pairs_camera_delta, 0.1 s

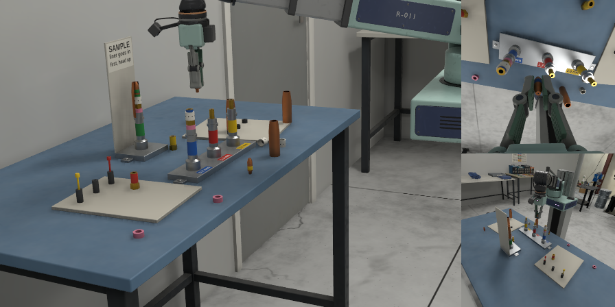R -78 -167 1721, 5 95 30, 21 -31 93, 11. Camera 1388, -5 -95 -29

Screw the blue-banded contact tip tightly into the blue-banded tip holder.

position x=-14 y=+22 z=-51 rotation rx=-0.7 ry=-4.5 rz=-1.2 grip=-11
